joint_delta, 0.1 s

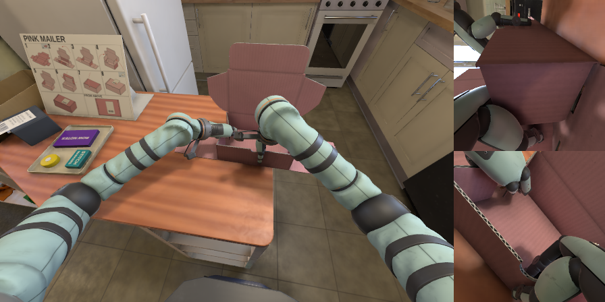R joints 65 20 -36 97 88 -142 112, 523 -28 831, -30 0 -96, 96 0 -30, 0, tips 13 26 104, 17 35 103, 4 36 102. L joints 51 42 -34 99 71 -47 -38, 620 83 831, 68 -12 -73, -6 98 -21, 0, tips 12 -33 103, 18 -42 105, 6 -43 104. Torso joints 159. Base. Head 9 38. Camera 198 14 1265, 61 12 -78, 14 -99 -3

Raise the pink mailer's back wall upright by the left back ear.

R494497499493491508490500t504533484i497483490m501494496 L497495495491498509489500t506470483i497525485m498509495 T499 B500500500
